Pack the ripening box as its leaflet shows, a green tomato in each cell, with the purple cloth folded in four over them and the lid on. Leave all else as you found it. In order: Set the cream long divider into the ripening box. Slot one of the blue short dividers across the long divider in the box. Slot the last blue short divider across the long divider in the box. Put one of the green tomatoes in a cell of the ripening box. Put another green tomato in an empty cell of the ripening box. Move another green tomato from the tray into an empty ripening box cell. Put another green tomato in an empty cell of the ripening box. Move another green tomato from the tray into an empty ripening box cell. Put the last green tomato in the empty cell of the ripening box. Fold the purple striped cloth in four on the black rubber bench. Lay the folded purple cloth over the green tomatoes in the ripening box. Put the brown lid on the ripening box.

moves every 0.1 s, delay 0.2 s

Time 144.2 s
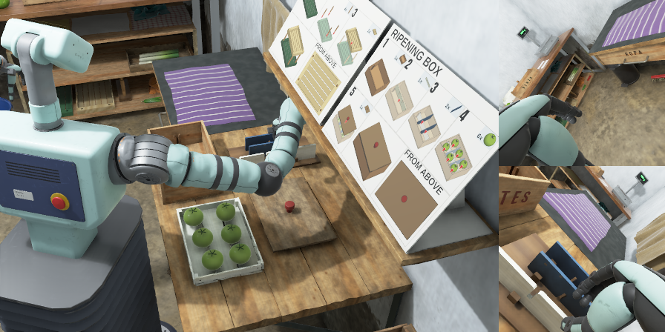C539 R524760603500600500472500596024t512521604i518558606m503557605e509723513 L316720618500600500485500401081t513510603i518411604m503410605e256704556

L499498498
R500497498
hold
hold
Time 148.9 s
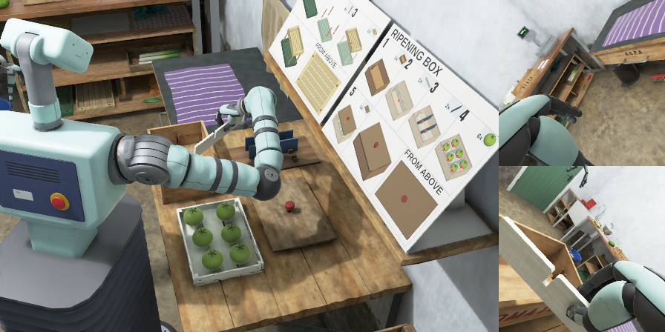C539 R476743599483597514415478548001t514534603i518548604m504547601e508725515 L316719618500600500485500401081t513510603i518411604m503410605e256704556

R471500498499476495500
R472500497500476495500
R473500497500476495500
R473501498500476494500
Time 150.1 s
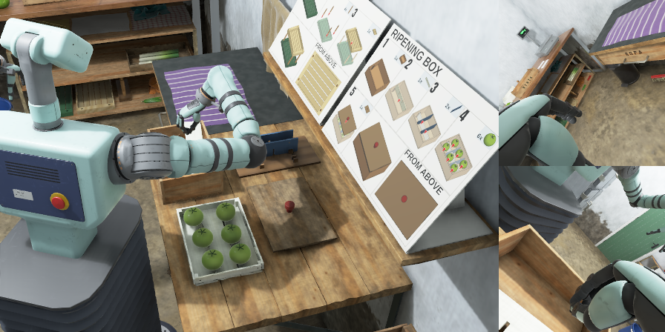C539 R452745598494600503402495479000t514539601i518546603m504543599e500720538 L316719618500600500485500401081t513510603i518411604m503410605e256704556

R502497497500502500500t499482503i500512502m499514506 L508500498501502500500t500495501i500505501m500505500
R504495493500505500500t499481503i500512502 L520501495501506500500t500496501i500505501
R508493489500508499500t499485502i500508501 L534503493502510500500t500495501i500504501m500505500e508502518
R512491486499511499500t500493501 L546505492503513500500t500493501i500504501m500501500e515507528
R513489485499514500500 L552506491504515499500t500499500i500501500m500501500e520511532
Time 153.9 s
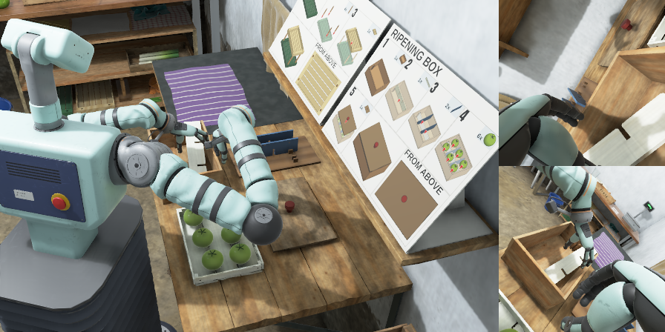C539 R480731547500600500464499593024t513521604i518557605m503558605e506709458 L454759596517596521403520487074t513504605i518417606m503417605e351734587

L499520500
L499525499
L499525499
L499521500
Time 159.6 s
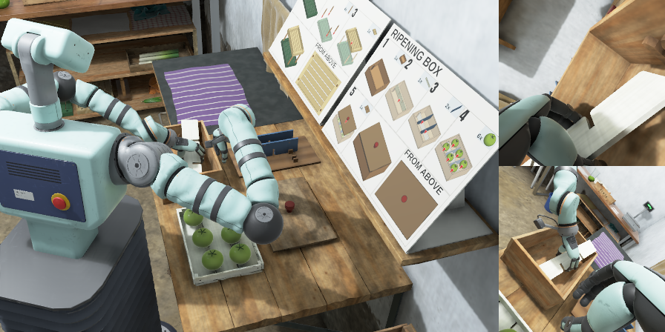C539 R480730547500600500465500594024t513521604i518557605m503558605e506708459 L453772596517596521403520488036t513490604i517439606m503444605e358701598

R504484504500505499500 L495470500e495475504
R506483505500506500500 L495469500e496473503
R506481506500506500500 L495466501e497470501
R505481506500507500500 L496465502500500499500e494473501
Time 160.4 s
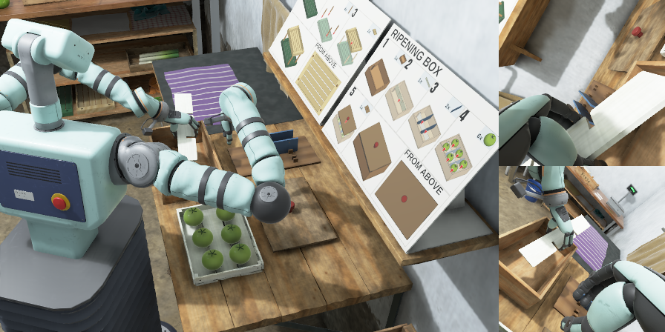C539 R485716553500600499483500598024t513521604i518557605m503558605e511696465 L451745597522595522404526486036t513490604i517439606m503444605e351681601

R500486510501507500500 L500481504505496486500
R499486510501507500500 L500484504505496485500
R499487511500507500500 L501487503505497485500
R498488512500506500500 L501489503505497485500
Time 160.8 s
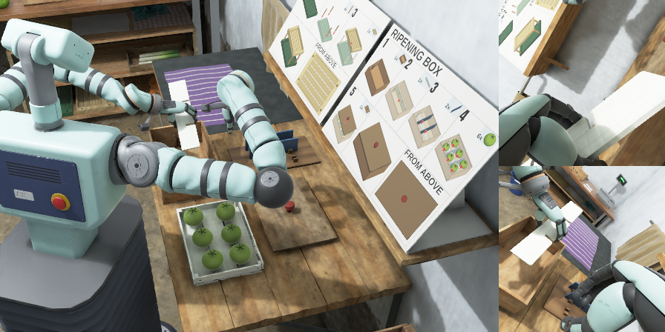C539 R486710558500600500493500600024t513521604i518557605m503558605e512689469 L451736600540587530413546484036t513490604i517439606m503444605e344691603

R497489512500506500500 L501490504505497485500
R497489513500507499500 L501490504505497485500
R496490513501507499500 L501491503505496485500e495533494
R495490514501506500500 L501491502505496485500
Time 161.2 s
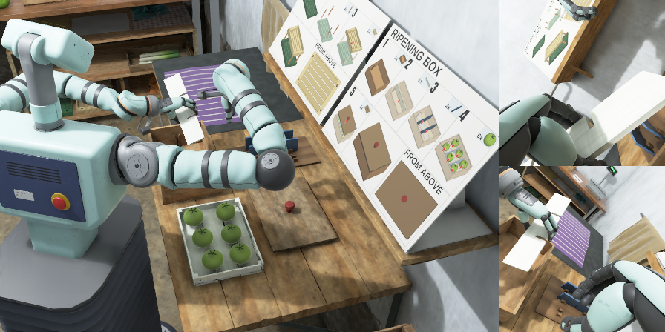C539 R485706564500600499503501600024t513521604i518557605m503558605e513681475 L453732602556574538426565484036t513490604i517439606m503444605e340705603

R495490514500506500500 L501491502505497485500
R494491514500507500500 L501491503504497485500
R494491514501507500500 L502491503504497485500
R495490514501506500500 L502491503505496485500
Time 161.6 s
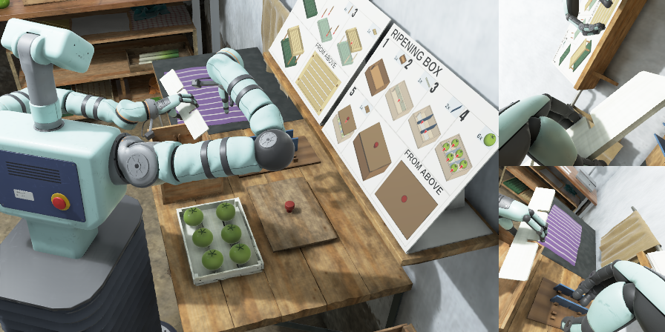C539 R484702571500600499513501599024t513521604i518557605m503558605e512672482 L454727604569557545443581485036t513490604i517439606m503444605e338719599

R495490514500506500500 L502491503505496485500e505525487
R495491513500507499500 L502491503505497485500e506521487
R495491513501507499500 L502491503505497485500e508520486
R494490514501506500500 L502490503505496485500
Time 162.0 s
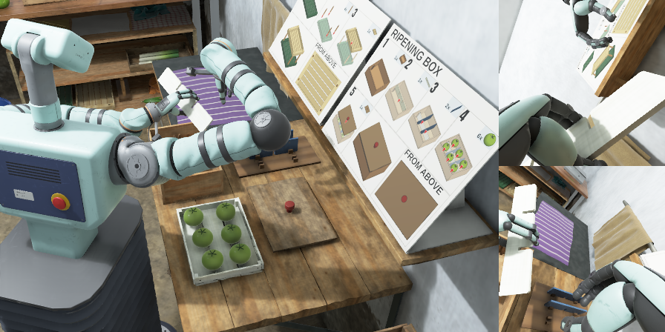C539 R482699577500600499523501597024t513521604i518557605m503558605e509664489 L456723606577537552463592488036t513490604i517439606m503444605e340730593

R494490514500506500500 L502490503505496485500
R495491513500506500500 L502491503505497485500
R496492512501506500500 L502491503505496486500
R496492510501505500500 L502490503505496486500
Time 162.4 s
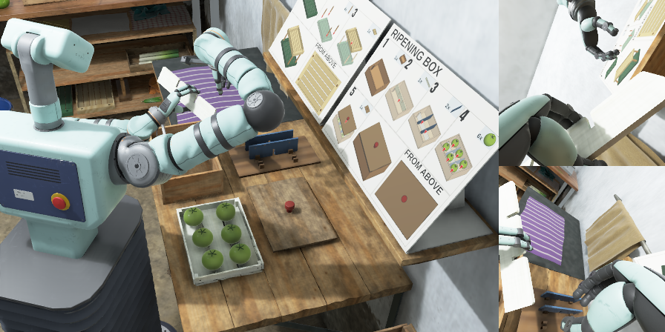C539 R480695584500600499533501595024t513521604i518557605m503558605e506656495 L458719608580516558485599493036t513490604i517439606m503444605e345737587

R496493508501504500500 L502490503505497485500
R496495506500503500500 L502491503505497486500
R497496504500502500500 L502492502503497489500
R498496502500502499500 L501494501502498492500t499491500i500508498
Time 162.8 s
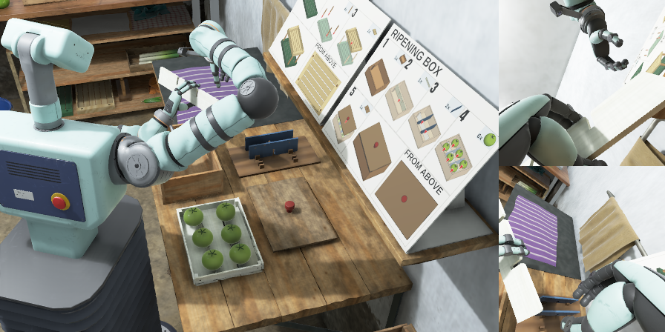C539 R479693588500600499539501592024t513521604i518557605m503558605e503652499 L459715610578494563507600500036t513490604i517439606m503444605e352739582

L499496500
R498498500
hold
hold
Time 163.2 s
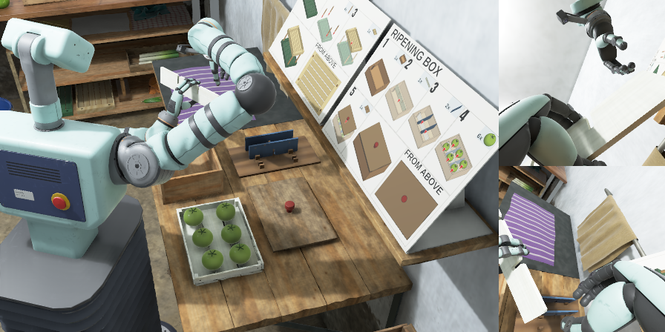C539 R479692589500600499540500591024t513521604i518557605m503558605e502651500 L460713611576488564514599502036t512491604i517439605m503444605e355739581

R491498507500502501500
R483499516498505501500
R475499524497508502500
R471498528497510502500e472482537
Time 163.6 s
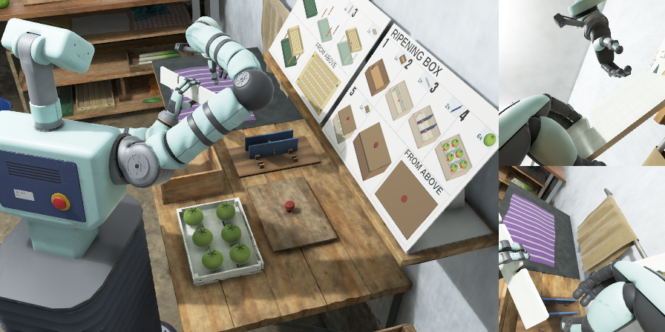C539 R476693592499600498544502590024t513521604i518557605m503558605e498647505 L460713610576488564514599502036t512491604i517439605m503444605e355739581

R474498525497509501500e476491536
R478499520498507501500e488505533
R482499515499505501500e504526535
R491499508500503501500e509527525
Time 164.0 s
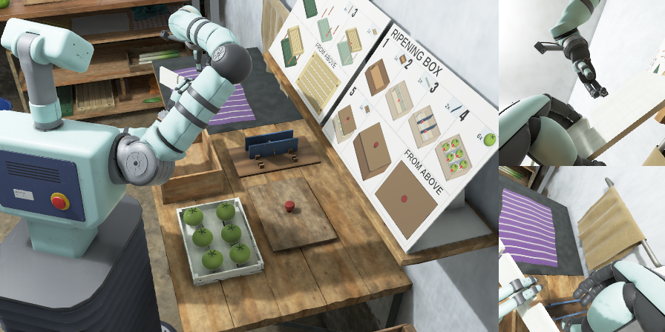C539 R465693604497600493555508583024t513521604i518557605m503558605e489643521 L459714611576488564514599502036t512491604i517439605m503444605e355740581

R499499502e505513509 Lt501490500
hold
R498497498500500500500
hold
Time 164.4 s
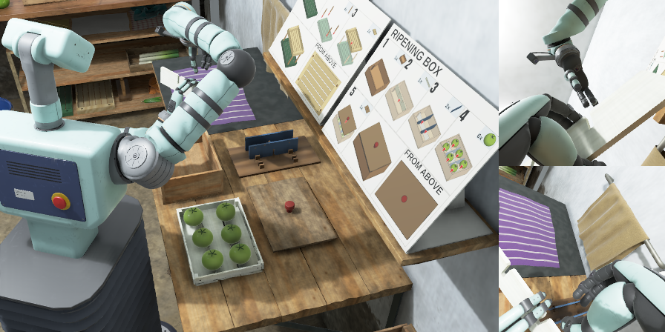C539 R463693606495600493557509582024t513521604i518557605m503558605e491650526 L460714611576488564514599502036t512491604i517439605m503444605e355740581

hold
hold
R500498499
R503496496501501499500
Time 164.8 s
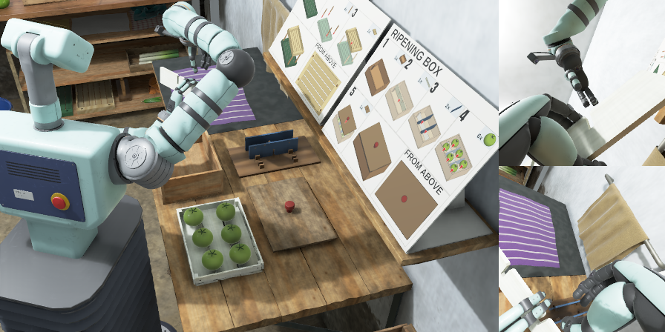C539 R463693606495600492557509581024t513521604i518557605m503558605e491650526 L459714611576488564514599502036t512491604i517439605m503444605e355740581

R508492493501502497500
R513489490501503495500e501493490
R518487487501504495500e501491485
R523485484502505494500e503491481
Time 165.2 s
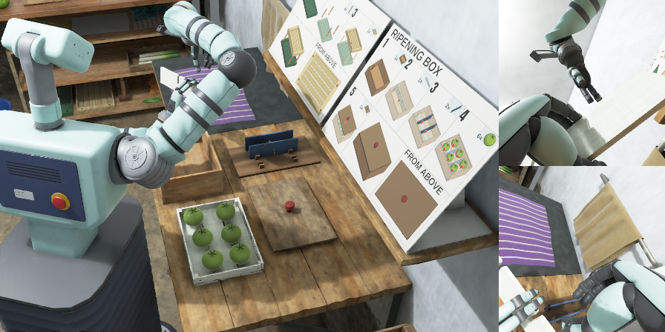C539 R468689603500600494561505579024t513521604i518557605m503558605e492648523 L460713611576488564514599502036t512491604i517439605m503444605e355739580

R527483480502506493500e504492477
R530483475501507493500e505492474
R533484472501507494500e507495471
R534485469501508495500e508498468
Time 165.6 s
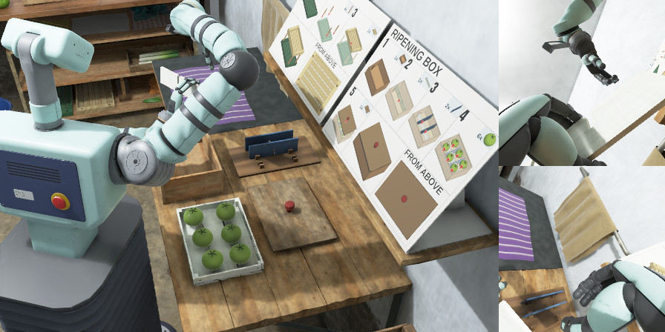C539 R482683594509600496568497573024t513521604i518557605m503558605e494645512 L460713611576488564514599502036t512491604i517439605m503444605e355740581

R533490466501508497500e509503467
R531495464500507499500e511508467
R527501465499506501500e513512469
R522508467499505502500e514517473 Lt502490500
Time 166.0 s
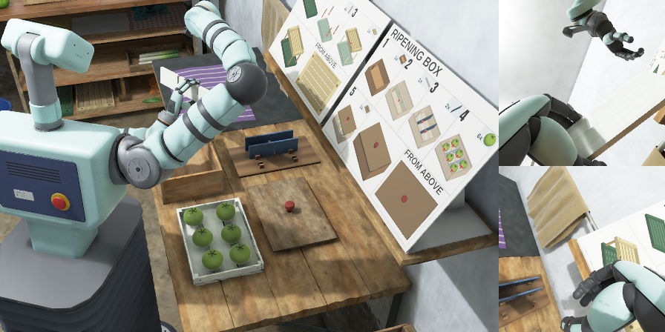C539 R495680581511599497574494567024t513521604i518557605m503558605e499647497 L460714611576488564514599502036t512491604i517439605m503444605e355740581

R515514472499503504500e515522478
R508517478499501506500e515526485
R501518486499500507500e515527492
R494517495501499509500e513526500
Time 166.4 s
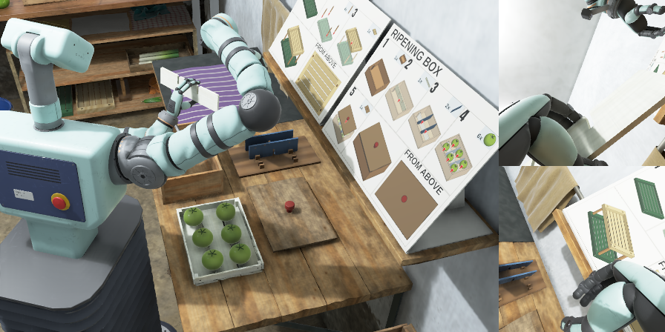C539 R502686569504600497577499563024t513521604i518557605m503558605e506657487 L460713610576488564514599502036t513491604i517439605m503444605e355739581

R487514503502498510500e513525507
R481510509503497509500
R476507513503496508500e511522522
R470504516503494506500e508517528 Lt499490500
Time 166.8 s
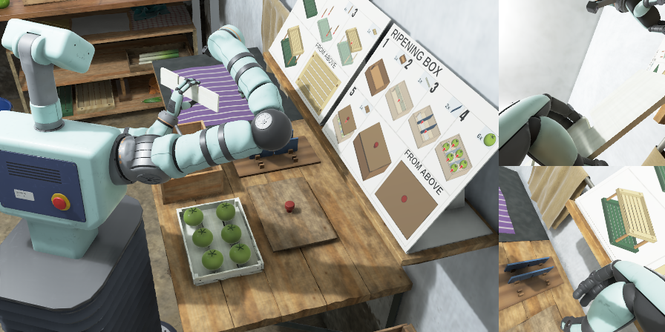C539 R497693571490600499575508566024t513521604i518557605m503558605e512669489 L460714611576488564514599502036t513491604i517439605m503444605e355740581

R466501517502492504500e505512532
R463498517501491503500e502507534
R461495516501491501500e499501535
R462493513501491498500e497496532
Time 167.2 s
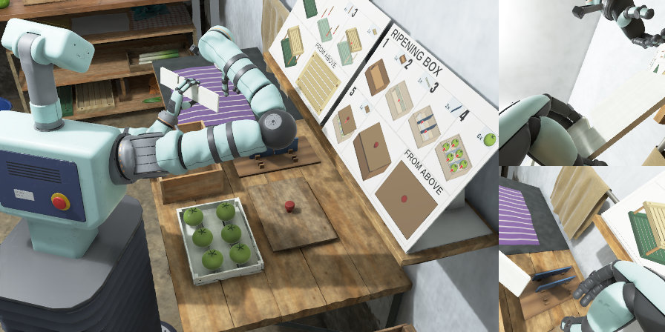C539 R483695578483599500567511574024t513521604i518557605m503558605e514674503 L460714611576488564514599502037t513491605i517439605m503444605e355740581

R464492510501491497500e493491530
R466492508501492496500e492490528
R469492506501493495500e491487524
R473492503501494495500e490486520
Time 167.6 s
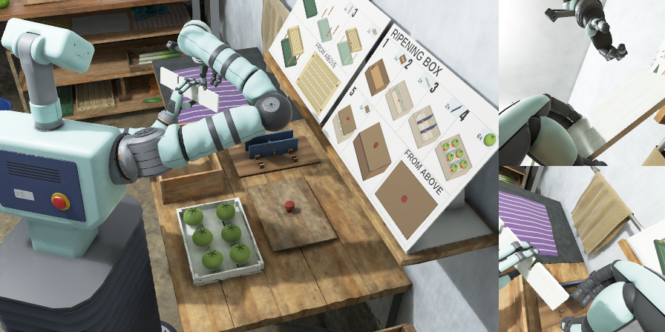C539 R468693584488599499557507582024t513521604i518557605m503558605e512670516 L459714611576488564514599502037t512491605i517439605m503444605e355740581

R477493501501495495500e490487517
R481493501501495495500e491487513
R485494500501496496500
R489496499500498497500
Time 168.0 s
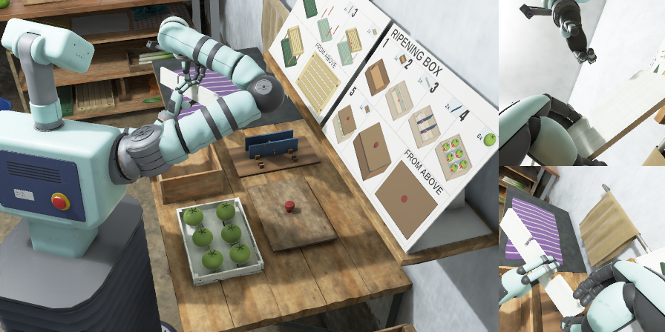C539 R458690585497600500550502587024t513521604i518557605m503558605e508664524 L460713611576488564514599502037t512491605i517439605m503444605e355739581

R493497499500499498500
hold
L499498499
R499498499
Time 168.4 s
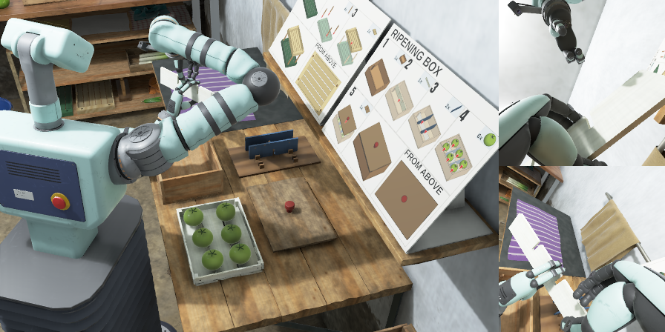C539 R455689585500600500548500588024t513521604i518557605m503558605e506662526 L460714611576488564514599502037t512491605i517439605m503444605e355739580

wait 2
R497499507499502500500
R496500519498504501500
R494501531497507502500
R493501539496509502500
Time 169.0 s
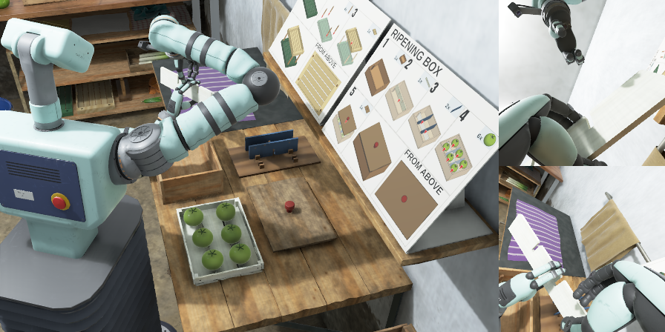C539 R455689588499600499550502587024t513521604i518557605m503558605e504662530 L460713610576488564514599502037t512491605i517439605m503444605e355739580

R492501543495509502500
R492502544496510503500
R493504541497510503500
R494508536497508502500
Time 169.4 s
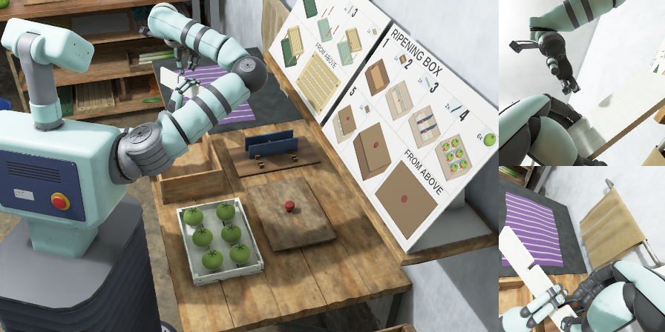C539 R453691605495599491561510579024t513521604i518557605m503558605e495661545 L460714611576488564514599502037t512491605i517439605m503444605e355739580

R495514523498506501500
R496521506
R498522497e506517502
R499518495e505516503
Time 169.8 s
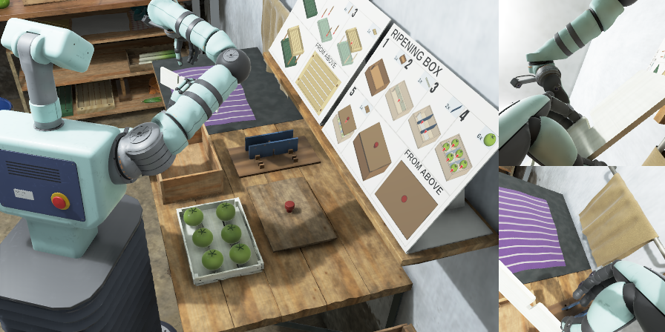C539 R451696619491599487569516571024t513521604i518557605m503558605e489664553 L460714611576488564514599502037t512491605i517439605m503444605e356739580

R498511496
R498503498
hold
hold
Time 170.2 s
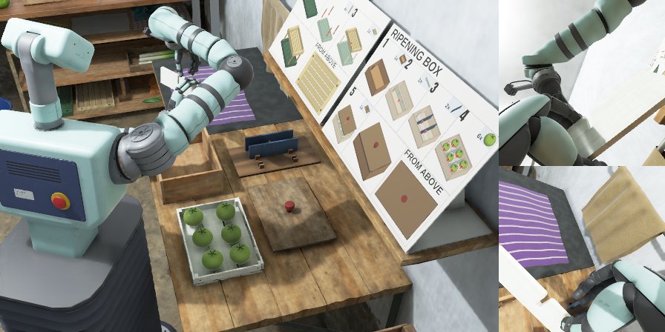C539 R451704617491599488569515571024t513521604i518557605m503558605e491668553 L460713610576488564514599502037t512491605i517439605m503444605e355739580

R498499499
R498504498
R498509497
R498512497
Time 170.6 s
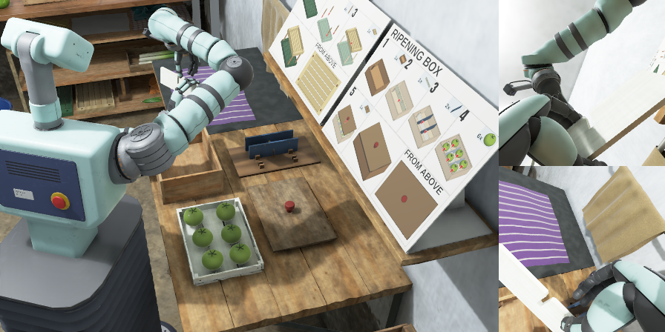C539 R450705617491599488569515571024t513521604i518557605m503558605e491669553 L460713611576488564514599502037t512491605i517439605m503444605e356739580

R498513497500499501500
R498511498
R498507498
R498503498
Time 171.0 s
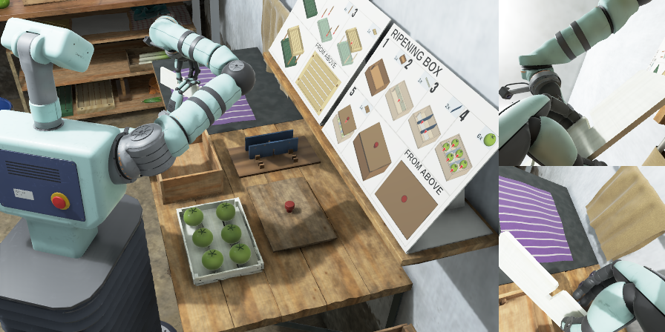C539 R450711616490599488568516572024t513521604i518557605m503558605e492672553 L460714611576488564514599502037t512491605i517439605m503444605e356739580

hold
hold
Rt501507500i500496500m500496500
Rt501510499i500492498m500492497
Rt501513497i500492498m500492497
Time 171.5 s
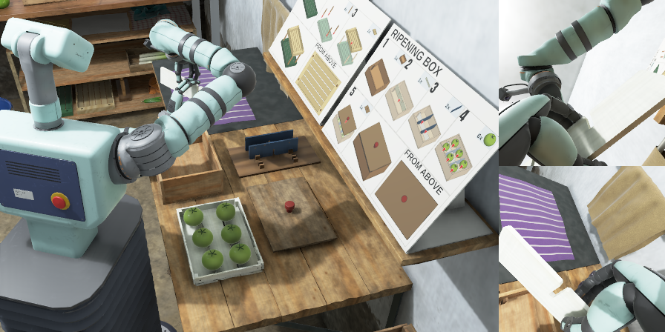C539 R450712616490599488568516572022t513522604i518557605m503557605e492673553 L460713611576488564514599502037t512491605i517439605m503444605e355739580

Rt502514496i500492497m500492496
Rt502512496i500492497m500493497
Rt501511497i500492497m500494498
Rt501512496i500492497m501494498
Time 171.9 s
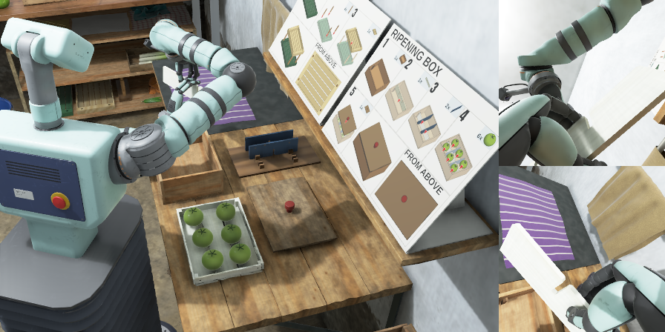C539 R450712616490599488568516572002t514533602i518549603m503548601e492673553 L460713611576488564514599502037t512491605i517439605m503444605e356739580

Rt501513495
hold
R498499499
Ri499492496
hold
Lt501492499i500505499m500503499
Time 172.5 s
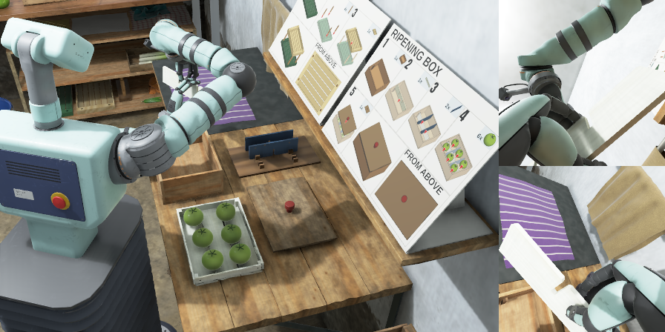C539 R450712616490599488568516572001t514534603i519548603m504547602e492673553 L460714611576488564514599502037t512491605i517439605m503444605e355739580

Lt500497500i500502500m500501500
Lt500501500i500499500m500499500
Lt500502500i500499500
Lt500502500i500498500m500498500
Lt500502500i500498500m500497500
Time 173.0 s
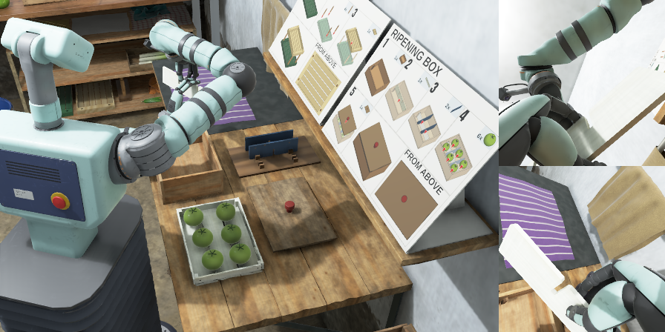C539 R450712616490599488568516572001t515534603i519547602m504547602e492673553 L460713611576488564514599502040t512493604i517437605m503443605e355739580

Lt500505500i500493500m500493500
Lt501511500i500487500m500482500
Lt501517498i500483500m500479500
Li500483500m500478500
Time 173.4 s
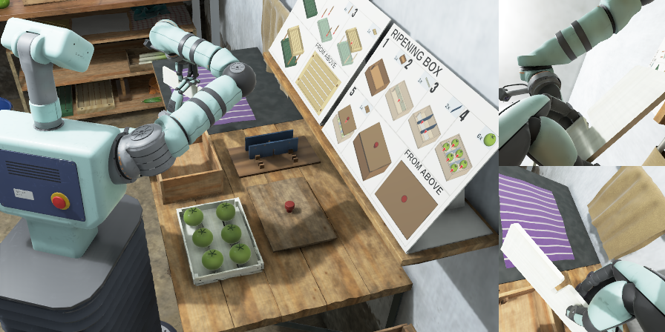C539 R450712616490599488568516572001t515533603i519547602m504547602e492673553 L460713611576488564514599502053t512499604i517430605m503435605e356739580

Lt500507499
Lt500501500
Lt500498501
Lt500496501
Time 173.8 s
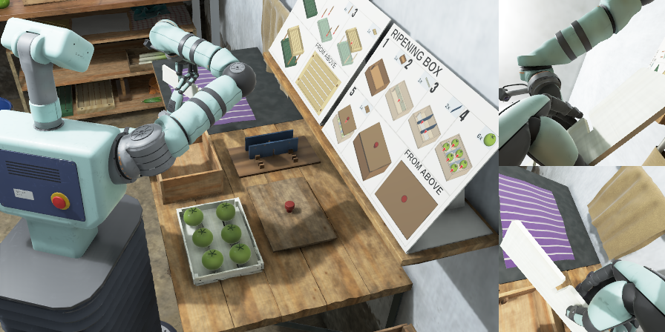C539 R450712616490599488568516572001t515533603i519547602m504547602e492673553 L460713611576488564514599502081t512512603i518413605m503414606e356739580

hold
hold
L493499493
L486500487
L483501484
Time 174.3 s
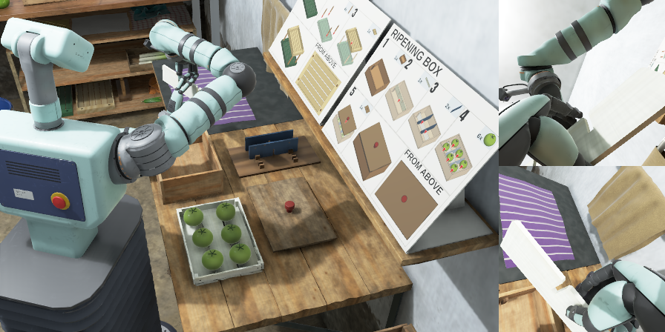C539 R450712616490599488568516572001t515533603i519547602m504547602e492673553 L459713610576488564514599502081t513508604i518413605m503413606e354740580

L482503486
L479508494e481507502
L474512504500499500500e477506505
L468510515496496503500e469506505
